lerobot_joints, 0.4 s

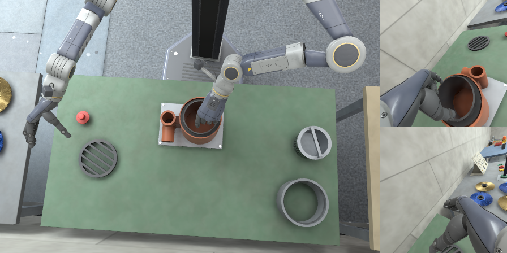R joints 66 33 -54 82 13 -40 82, 625 -442 326, 76 31 -58, 37 -93 0, 96, tips 15 -12 123, 21 106 124, 4 106 125, -13 107 122, -28 104 102. L joints 33 73 -120 103 22 -50 83, 453 37 221, 2 -6 -100, -93 36 -4, 50, tips 14 -4 125, 15 -94 126, 6 -43 74, -10 -40 66, -21 -39 60. Torso joints 734. Base. Camera 713 33 1308, -19 -4 -98, -14 99 -1
{"right_j1.pos": 66.0, "right_j2.pos": 33.2, "right_j3.pos": -54.4, "right_j4.pos": 82.2, "right_j5.pos": 13.3, "right_j6.pos": -40.1, "right_j7.pos": 82.2, "right_grip.pos": 100, "right_thumb_x.pos": 15.0, "right_thumb_y.pos": -12.1, "right_thumb_z.pos": 123.1, "right_index_x.pos": 21.1, "right_index_y.pos": 105.7, "right_index_z.pos": 124.2, "right_middle_x.pos": 4.0, "right_middle_y.pos": 106.3, "right_middle_z.pos": 125.3, "right_ring_x.pos": -12.5, "right_ring_y.pos": 106.7, "right_ring_z.pos": 121.6, "right_little_x.pos": -28.1, "right_little_y.pos": 104.4, "right_little_z.pos": 102.2, "left_j1.pos": 32.7, "left_j2.pos": 73.1, "left_j3.pos": -120.1, "left_j4.pos": 102.7, "left_j5.pos": 21.7, "left_j6.pos": -50.1, "left_j7.pos": 83.2, "left_grip.pos": 52, "left_thumb_x.pos": 14.5, "left_thumb_y.pos": -3.7, "left_thumb_z.pos": 124.8, "left_index_x.pos": 15.1, "left_index_y.pos": -93.7, "left_index_z.pos": 125.7, "left_middle_x.pos": 5.7, "left_middle_y.pos": -43.2, "left_middle_z.pos": 74.5, "left_ring_x.pos": -9.7, "left_ring_y.pos": -40.0, "left_ring_z.pos": 66.4, "left_little_x.pos": -20.9, "left_little_y.pos": -39.0, "left_little_z.pos": 60.1, "t1.pos": 734.2, "forward.pos": 0.0, "left.pos": 0.0, "turn_left.pos": 0.0}

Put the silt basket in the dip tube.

{"right_j1.pos": 66.0, "right_j2.pos": 33.2, "right_j3.pos": -54.3, "right_j4.pos": 82.2, "right_j5.pos": 13.3, "right_j6.pos": -40.2, "right_j7.pos": 82.2, "right_grip.pos": 100, "right_thumb_x.pos": 14.9, "right_thumb_y.pos": -12.0, "right_thumb_z.pos": 123.1, "right_index_x.pos": 21.1, "right_index_y.pos": 105.6, "right_index_z.pos": 124.3, "right_middle_x.pos": 3.9, "right_middle_y.pos": 106.3, "right_middle_z.pos": 125.3, "right_ring_x.pos": -12.6, "right_ring_y.pos": 106.7, "right_ring_z.pos": 121.6, "right_little_x.pos": -28.2, "right_little_y.pos": 104.3, "right_little_z.pos": 102.2, "left_j1.pos": 44.6, "left_j2.pos": 67.9, "left_j3.pos": -122.1, "left_j4.pos": 108.5, "left_j5.pos": 9.5, "left_j6.pos": -57.9, "left_j7.pos": 94.4, "left_grip.pos": 37, "left_thumb_x.pos": 14.8, "left_thumb_y.pos": -11.9, "left_thumb_z.pos": 124.8, "left_index_x.pos": 15.1, "left_index_y.pos": -82.8, "left_index_z.pos": 125.6, "left_middle_x.pos": 5.7, "left_middle_y.pos": -43.2, "left_middle_z.pos": 74.4, "left_ring_x.pos": -9.8, "left_ring_y.pos": -40.1, "left_ring_z.pos": 66.2, "left_little_x.pos": -20.6, "left_little_y.pos": -39.0, "left_little_z.pos": 59.8, "t1.pos": 733.6, "forward.pos": 0.0, "left.pos": 0.0, "turn_left.pos": 0.0}
